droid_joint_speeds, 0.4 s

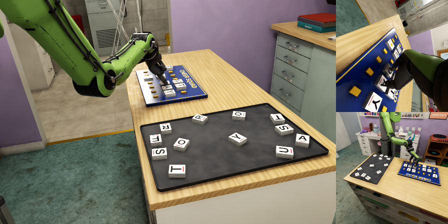R joints 25 1 74 -57 -44, 647 -197 930, 22 -44 -87, 84 54 -6, 20, tips 16 22 124, 15 71 125, 7 43 70, -10 40 62. Torso joints 850. Base. Camera -300 -601 1344, 81 34 -48, 35 -93 -7

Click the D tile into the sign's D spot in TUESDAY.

[0.02, 0.02, -0.29, 0.09, -0.02, 0.78, 0.000, 0.000, 0.000, 0.000, 0.000, 0.000, 0.000, 0.000, 0.005, 0.000, 0.000, 0.004, -0.001, 0.000, 0.000, 0.000]
